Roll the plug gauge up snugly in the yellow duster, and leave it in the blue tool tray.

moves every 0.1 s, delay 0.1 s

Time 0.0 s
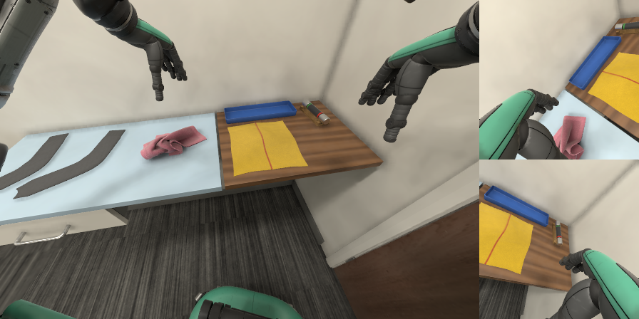C546 R560542315500600500520500598096t515488623i521606624m504606625r487607622l472604602e619527245 L456538353501600500480500402096t515512623i521394624m504394625r488393622l472396602e393538287 E512536

hold
R500496499 L500495499
R500487498e498496501 L500487498501500500500e506499502
R499478498501500500500e496489501 L500478498e510495502
R499474499e495483499 L500473499e512489502
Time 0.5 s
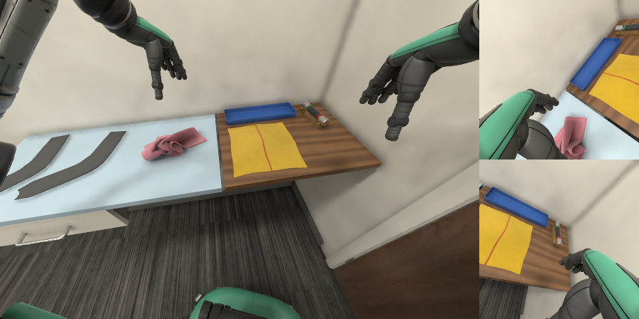C546 R561540316500600500520500598096t515488623i521606624m504606625r487607622l472604602e619529247 L456537353501600501480501402096t515512623i521394624m504394625r488393622l472396602e394540289 E512536

R500477499e495482499 L500476499e512488502
R500480501e496483498 L500480500e510488500
R500487502e497484496 L500488502e508490498
R501495502499500500500 L501496502499500500500e507498499
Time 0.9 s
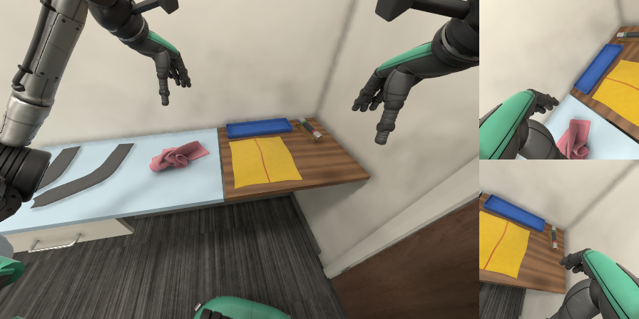C543 R562542321500600500521500598096t515488623i521606624m504606625r487607622l472604602e618533251 L457539359501600501480501402096t515512623i521394624m504394625r488393622l472396602e400547295 E512536

R501501501 L501501501e505503501
hold
hold
hold
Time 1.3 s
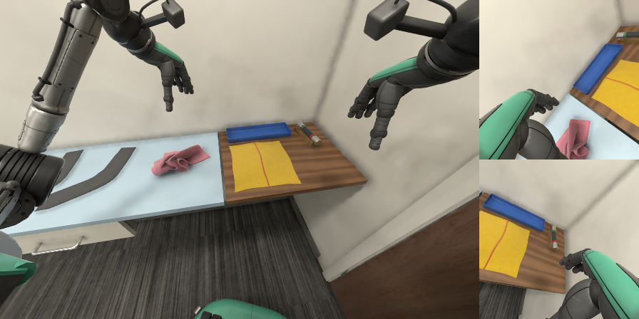C542 R562545322500600499521501598096t515488623i521606624m504606625r487607622l472604602e618533251 L458542360501600500480500402096t515512623i521394624m504394625r488393622l472396602e402549296 E512536

hold
B504504507
B510511521
B518519537
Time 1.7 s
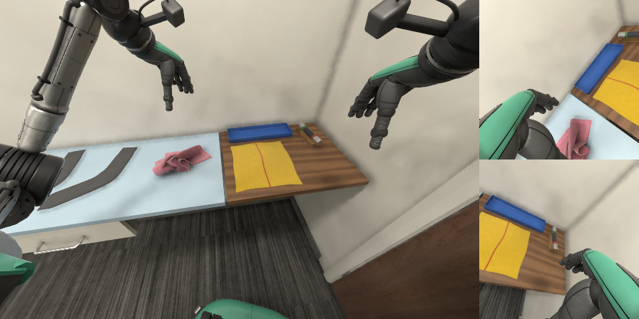C542 R562545322500600500521500598096t515488623i521606624m504606625r487607622l472604602e618533251 L458541360501600501480501402096t515512623i521394624m504394625r488393622l472396602e403549297 E512536

B525527550
L495503505 B530533560
B532536566
B533537568
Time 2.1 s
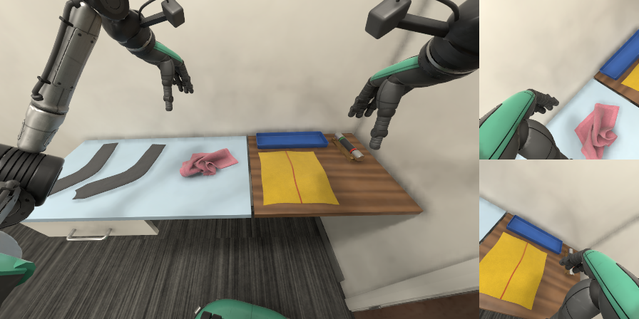C542 R562545322500600499521501598096t515488623i521606624m504606625r487607622l472604602e620533246 L458541360501600500480500402096t515512623i521394624m504394625r488393622l472396602e406549296 E512536

B531535566
B528531560
B524526549
B518519536
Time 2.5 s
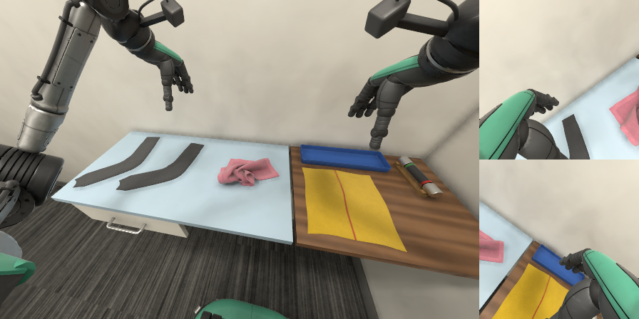C542 R562545322500600499521501598096t515488623i521606624m504606625r487607622l472604602e620533247 L458542360501600500480500402096t515512623i521394624m504394625r487393622l472396602e406549295 E512536

R502499497 B510511521
hold
hold
hold
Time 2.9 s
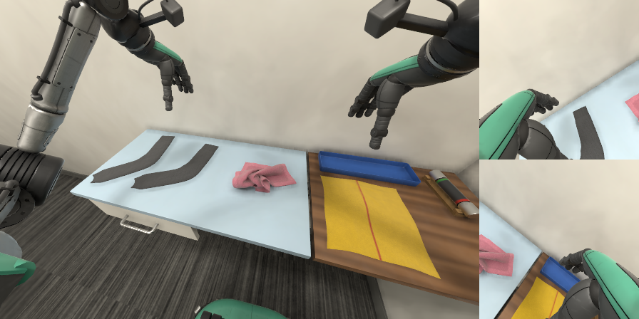C542 R562545322501600499521501598096t515488623i521606624m504606625r487607622l472604602e618533251 L458542360501600500480500402096t515512623i521394624m504394625r488393622l472396602e403549295 E512536

hold
hold
hold
hold
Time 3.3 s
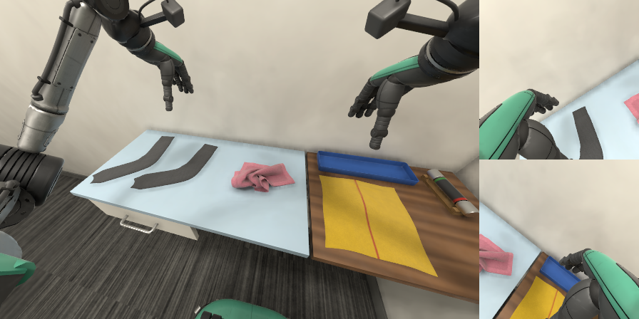C542 R562545322500600499521500598096t515488623i521606624m504606625r487607622l472604602e618533251 L458541360501600500480500402096t515512623i521394624m504394625r487393622l472396602e403549296 E512536

hold
hold
hold
E494500
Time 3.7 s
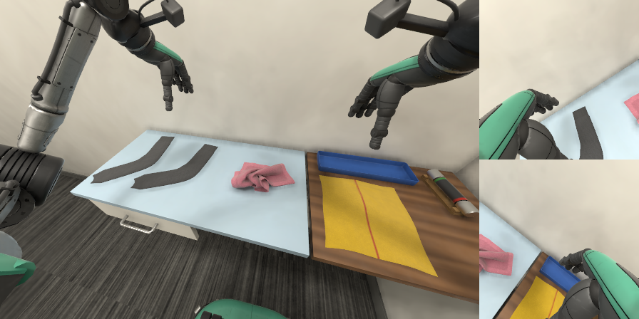C542 R562545322500600500521500598096t515488623i521606624m504606625r487607622l472604602e618533252 L458541360501600500480500402096t515512623i521394624m504394625r488393622l472396602e402549296 E512536

E473500
E441501
E407501
E381502
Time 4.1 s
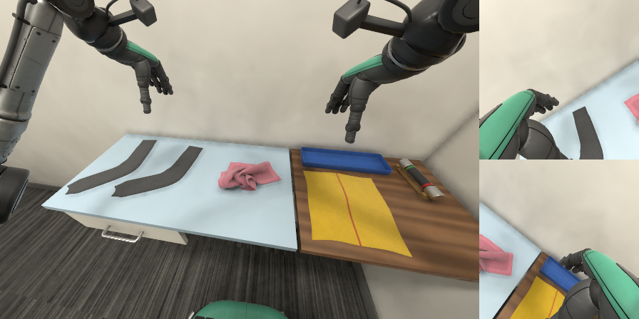C543 R548545330500600500507500600096t515488623i521606624m504606625r487607622l472604602e613533268 L440541353501600500494500400096t515512623i521394624m504394625r488393622l472396602e394549282 E504536

E367502
E368502
E384502
E414501
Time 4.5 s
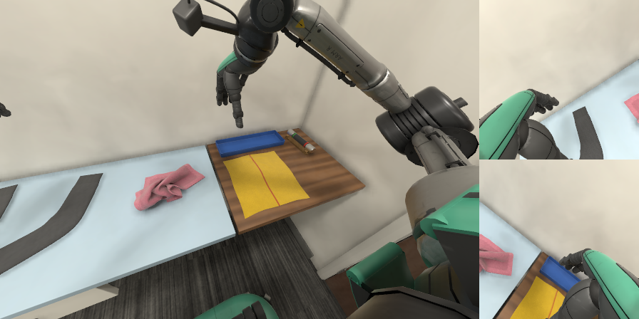C542 R489545341500600500454500589096t515488623i521606624m504606625r487607622l472604602e577533322 L384541304501600501547500412096t515512623i521394624m504394625r488393622l472396602e382549219 E472537

hold
hold
hold
hold
